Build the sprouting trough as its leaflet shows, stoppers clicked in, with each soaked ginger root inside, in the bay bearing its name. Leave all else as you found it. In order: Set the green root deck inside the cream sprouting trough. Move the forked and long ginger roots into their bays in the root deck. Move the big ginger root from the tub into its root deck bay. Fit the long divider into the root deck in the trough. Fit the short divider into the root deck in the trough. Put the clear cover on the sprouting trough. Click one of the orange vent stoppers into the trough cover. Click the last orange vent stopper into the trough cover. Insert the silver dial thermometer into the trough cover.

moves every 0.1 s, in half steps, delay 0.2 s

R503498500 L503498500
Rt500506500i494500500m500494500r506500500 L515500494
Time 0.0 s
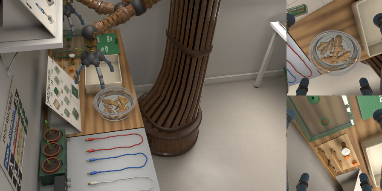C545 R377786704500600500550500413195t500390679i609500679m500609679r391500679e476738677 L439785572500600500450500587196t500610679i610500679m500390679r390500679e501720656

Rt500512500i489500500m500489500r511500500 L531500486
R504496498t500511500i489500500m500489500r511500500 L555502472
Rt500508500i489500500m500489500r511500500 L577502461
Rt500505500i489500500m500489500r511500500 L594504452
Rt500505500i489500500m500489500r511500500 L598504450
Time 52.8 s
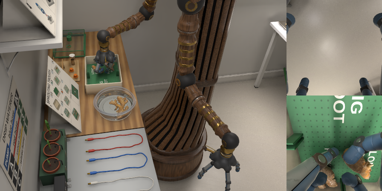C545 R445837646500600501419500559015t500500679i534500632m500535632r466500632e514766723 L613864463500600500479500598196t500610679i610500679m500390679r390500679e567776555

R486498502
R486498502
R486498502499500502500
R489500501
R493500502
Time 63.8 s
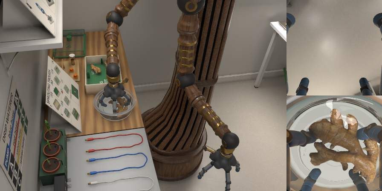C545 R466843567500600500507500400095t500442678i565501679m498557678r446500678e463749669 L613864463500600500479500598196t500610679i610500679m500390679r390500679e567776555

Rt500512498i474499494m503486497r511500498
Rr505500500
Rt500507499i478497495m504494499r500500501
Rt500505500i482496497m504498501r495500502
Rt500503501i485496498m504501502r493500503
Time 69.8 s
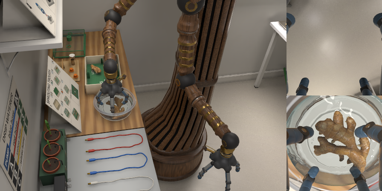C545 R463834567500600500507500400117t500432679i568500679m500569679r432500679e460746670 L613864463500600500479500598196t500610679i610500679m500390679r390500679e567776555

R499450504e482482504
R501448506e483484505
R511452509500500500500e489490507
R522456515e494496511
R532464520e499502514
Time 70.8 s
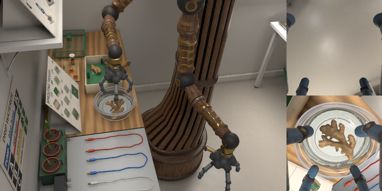C545 R470813572499600499507499400118t500431679i568500679m500569679r431500679e457744676 L613864463500600500479500598196t500610679i610500679m500390679r390500679e567776555

hold
hold
hold
hold
hold
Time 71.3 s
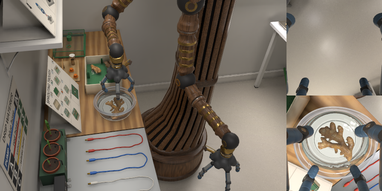C545 R471813573500600500507500400118t500431679i568500679m500569679r431500679e457744676 L613864463500600500479500598196t500610679i610500679m500390679r390500679e567776555

hold
hold
hold
hold
R500500500500490500500t500497500i504500500m500504500r496500500
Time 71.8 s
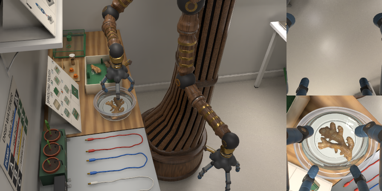C545 R471813573500600500507500400118t500431679i568500679m500569679r431500679e457744676 L613864463500600500479500598196t500610679i610500679m500390679r390500679e567776555

R498502499500480500500t500491500i509500500m500509500r491500500
R495504496500472500500t500491500i510500500m500510500r490500500
R495506493500466500500
R495506493500464500500
R494504495498464499500
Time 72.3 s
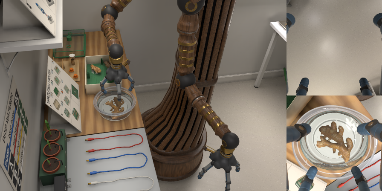C545 R470814572500600500524500403135t500423679i577500679m500577679r423500679e454740674 L613864463500600500479500598196t500610679i610500679m500390679r390500679e567776555

R495504496498464499500
R495504496500466500500
R495504493499466502500e481476485
R495506493499464502500e481474485
R495506493500464500500
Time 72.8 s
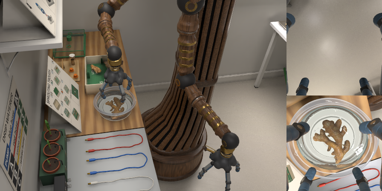C545 R469815569500600500555500417138t500422679i579500679m500579679r421500679e449735671 L613864463500600500479500598196t500610679i610500679m500390679r390500679e567776555

R497506495498464499500
R495504496498464499500
R495506496500466500500
R495510496500466500500
R498516496500466500500
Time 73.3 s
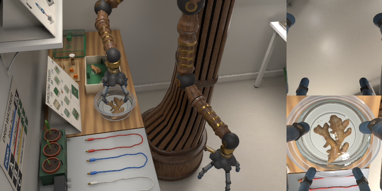C545 R467817567500600500581500441138t500422679i579500679m500579679r421500679e445729668 L613864463500600500479500598196t500610679i610500679m500390679r390500679e567776555

R498536499500468500500
R497556500500472500500
R502558501497484500500e509510489
R502550501497494500500e511512493
R502536504
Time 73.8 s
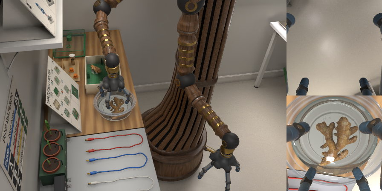C545 R466828566501600501595500467138t500422679i579500679m500579679r421500679e446729664 L613864463500600500479500598196t500610679i610500679m500390679r390500679e567776555

R503524502
R502512501
hold
R500498503
hold
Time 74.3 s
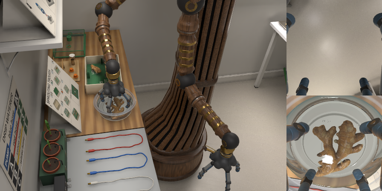C545 R466836566501600500595499469138t500422679i579500679m500579679r421500679e448732663 L613864463500600500479500598196t500610679i610500679m500390679r390500679e567776555

Rt500499500
R500502503
R499508502500502503500
R499510502
R502510501500500500500
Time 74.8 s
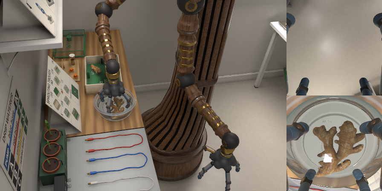C545 R466836566500600500595500468138t500421679i579500679m500579679r421500679e448732663 L613864463500600500479500598196t500610679i610500679m500390679r390500679e567776555

R503510502
R503510502
R500510503
R500510503
R502510501
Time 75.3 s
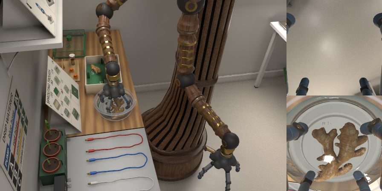C545 R466839566500600500595500468138t500421679i579500679m500579679r421500679e449733663 L613864463500600500479500598196t500610679i610500679m500390679r390500679e567776555

R502510501
R500510503
R500510503
R502508501
R502506501
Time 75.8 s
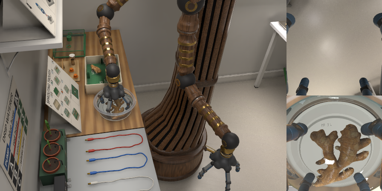C545 R465842566500600500595500468139t500421679i579500679m500579679r421500679e451734662 L613865463500600500479500598196t500610679i610500679m500390679r390500679e567776555

R502498501
hold
hold
hold
R502498504
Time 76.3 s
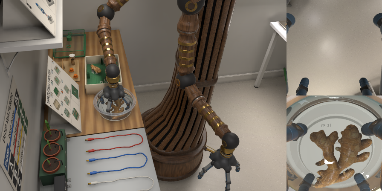C545 R465843566500600500595500468139t500421679i579500679m500579678r421500679e451734662 L613865463500600500479500598196t500610679i610500679m500390679r390500679e567776555

hold
Rt500505500i495500500m500494500r505500500
R502500501t500511500i489500500m500489500r511500500
R502502501t500512500i488500500m500487500r512500500
Rt500501500i497500500m500498500r502500500
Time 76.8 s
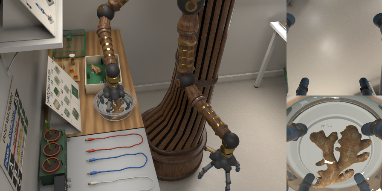C545 R465843566500600500595500468136t500422679i578500679m500578678r422500679e451734662 L613864463500600500479500598196t500610679i610500679m500390679r390500679e567776555

Rt500506499i487500499m500489499r509500499
Rt500513499i478500498m500480498r517500498
Rt500516498i473500497m500475497r522500497
Rt500517498i473500497m500475497r521500497
Ri473500497
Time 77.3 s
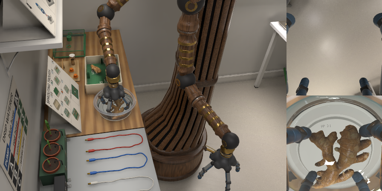C545 R466843566500600500595500468122t500430679i574500679m500571678r432500678e451735662 L613864463500600500479500598196t500610679i610500679m500390679r390500679e567776555

Rt500517498i472500496m500473496r514505498
Rt500518497i472500496
hold
hold
hold
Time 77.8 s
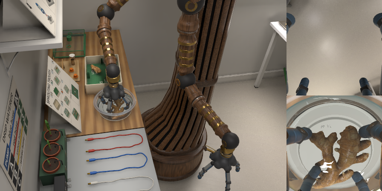C545 R466843567500600500595500468120t500431679i573501679m499571678r449496676e451734662 L613864463500600500479500598196t500610679i610500679m500390679r390500679e567776555

hold
hold
hold
hold
hold
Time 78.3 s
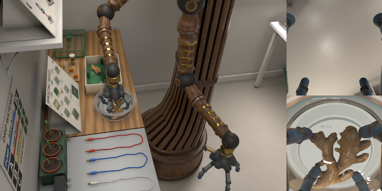C545 R466843567500600500595500468120t500431679i573501679m499571678r449496676e451734662 L613864463500600500479500598196t500610679i610500679m500390679r390500679e567776555

hold
hold
hold
R502496501
R502490501
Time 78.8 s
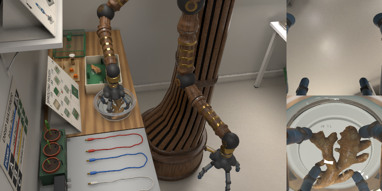C545 R466843567500600500595500468120t500431679i573501679m499571678r449496676e451734662 L613864463500600500479500598196t500610679i610500679m500390679r390500679e567776555

R499486502
R500484503
R500484503
R499484504t500518498i473498496m502472496r508504498
R501476506
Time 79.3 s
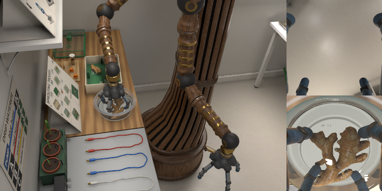C545 R466840567500600500595500468120t500432678i571502679m498571679r448496677e450734663 L613864463500600500479500598196t500610679i610500679m500390679r390500679e567776555

R500468503t500518497i474497495m502472495r511504497
R500458500t500513497i475499495m500482496r514502497
R503454500t500512498i482500497m500487498r514501497
R503458500t500510499i487500498m499489499r514501497
R500464503t500508500i489499498m498491499r515501497
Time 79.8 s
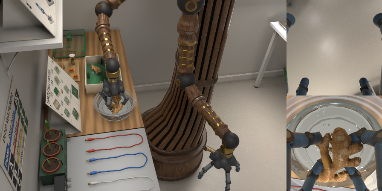C545 R465832567500600500595500468067t500454675i544500675m501540674r455499676e447731666 L613864463500600500479500598196t500610679i610500679m500390679r390500679e567776555

R500476503t500507499i490499498m498491498r513501496
R500488503t500507499i492500498m500492498r508500498
R503492502t500491505i515500507m500515506r486500506
Rt500487506i520499508
hold
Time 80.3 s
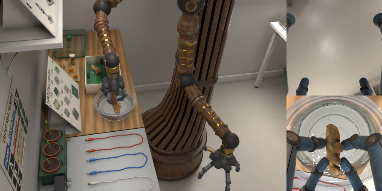C545 R465825567500600500595500468043t500465675i530501673m500527672r472500672e445729666 L613864463500600500479500598196t500610679i610500679m500390679r390500679e567776555

Rt500498500i504500500
Ri498500499
Rt500502499i496500498
Ri497500499
Ri497500499
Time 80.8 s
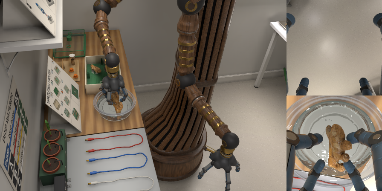C545 R466825567500600500595500468071t500454679i548500680m500544679r456500679e445729666 L613864463500600500479500598196t500610679i610500679m500390679r390500679e567776555

hold
hold
Ri498500500
hold
hold
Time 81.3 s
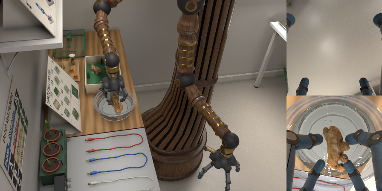C545 R466825567500600500595500468070t500455679i545500679m500545679r456500679e445729666 L613864463500600500479500598196t500610679i610500679m500390679r390500679e567776555

R503490502t500499500i500500499m500501500r498500500
R506484502t500494499i507500499m500507500r493500500
R508482503t500488500i514500500m500512500r487500500
R508484503t500484500i518500500m500516500r484500500
R505482504t500483500i518500500m500518500r482500500
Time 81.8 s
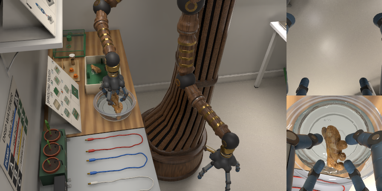C545 R466823567500600500595500468074t500453679i546500678m500546679r454500679e445728666 L613864463500600500479500598196t500610679i610500679m500390679r390500679e567776555

R505482504
R506478505t500494500
R505474507
R498474512
R494478518
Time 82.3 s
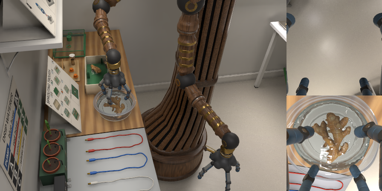C545 R468818568500600500595500468116t500432679i568500678m500568679r432500679e443726668 L613864463500600500479500598196t500610679i610500679m500390679r390500679e567776555

R489486524
R483494528
R485498522
R490500515
hold
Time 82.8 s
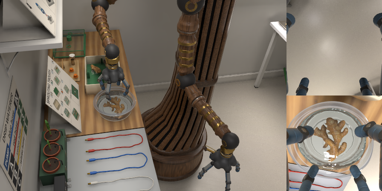C545 R465814573500600500595500468117t500432679i568500678m500568679r432500679e442725673 L613864463500600500479500598196t500610679i610500679m500390679r390500679e567776555

hold
hold
R503500500502508497500t500494500i506500500m500506500r494500500
R507500498504518495500r493500500
R509502495508526493500t500495500m500505500
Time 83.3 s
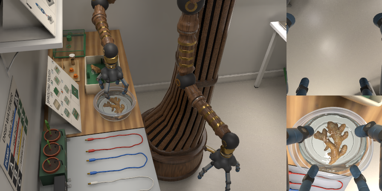C545 R464814574500600500595500468117t500432679i568500678m500568679r432500679e442725674 L613865463500600500479500598196t500610679i610500679m500390679r390500679e567776555

R511504493511530493500e511510473
R512504492511532493500e510510475
R511502493508532493500
R511502493509532492500
R509504495509532492500
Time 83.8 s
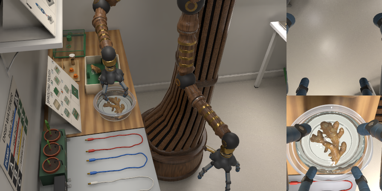C545 R466815572508599507582498443129t500425679i574500678m500574679r425500679e445729668 L613865463500600500479500598196t500610679i610500679m500390679r390500679e567776555

R511504493509532492500
R509504495511532493500
R509506495511532493500
R507510495508530493500
R507528498504520495500
